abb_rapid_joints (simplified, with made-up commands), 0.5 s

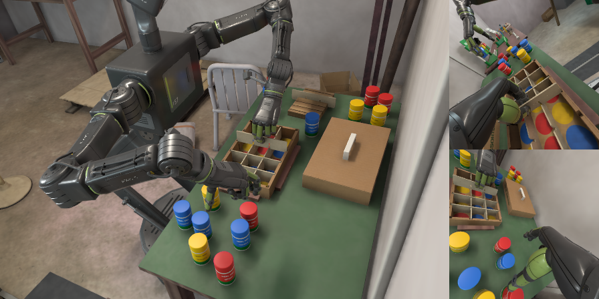R joints 93 77 -73 97 111 -77 -29, 451 -362 181, 0 0 -100, 65 76 0, 96, tips 15 -12 123, 24 105 124, 6 106 125, -10 40 67, -22 39 60. L joints 108 33 -113 111 121 -34 -30, 386 -13 77, -1 -9 -100, 1 100 -9, 0, tips 15 -40 123, 23 -53 125, 7 -53 124, -10 -43 56, -22 -42 51. Torso joints 308. Base. Camera 750 -857 821, -39 65 -65, 89 44 -10
T_ROB_R: MoveAbsJ [93.4,77.3,-73.2,96.5,110.9,-77.3,-28.6], v10, fine, tool0;
T_ROB_R: g_MoveTo 96.0;
T_ROB_R: Set_thumb [15.1,-12.3,123.0];
T_ROB_R: Set_index [23.7,105.4,124.3];
T_ROB_R: Set_middle [6.1,106.3,125.3];
T_ROB_R: Set_ring [-10.2,39.8,66.6];
T_ROB_R: Set_little [-21.6,38.8,60.2];
T_ROB_L: MoveAbsJ [107.9,32.7,-112.5,111.2,120.8,-33.8,-29.6], v10, fine, tool0;
T_ROB_L: g_MoveTo 0.0;
T_ROB_L: Set_thumb [15.1,-40.2,123.3];
T_ROB_L: Set_index [23.2,-53.0,124.5];
T_ROB_L: Set_middle [6.9,-53.0,124.4];
T_ROB_L: Set_ring [-9.8,-42.8,56.2];
T_ROB_L: Set_little [-21.8,-41.7,51.2];
Set_torso [308.1];
Set_base [0.0,0.0,0.0];

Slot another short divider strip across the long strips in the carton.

T_ROB_R: MoveAbsJ [93.5,77.2,-73.2,96.5,110.9,-77.3,-28.6], v10, fine, tool0;
T_ROB_R: Set_thumb [14.9,-12.0,123.1];
T_ROB_R: Set_index [23.1,105.6,124.3];
T_ROB_R: Set_middle [5.9,106.3,125.3];
T_ROB_R: Set_ring [-10.4,39.9,67.0];
T_ROB_R: Set_little [-21.4,38.8,60.0];
T_ROB_L: MoveAbsJ [103.8,32.0,-114.7,110.7,116.8,-30.4,-29.8], v80, fine, tool0;
T_ROB_L: Set_thumb [16.1,-56.2,116.6];
T_ROB_L: Set_index [21.7,-45.8,121.7];
T_ROB_L: Set_middle [5.4,-45.4,120.1];
T_ROB_L: Set_ring [-10.0,-42.2,55.9];
T_ROB_L: Set_little [-21.1,-40.9,51.7];
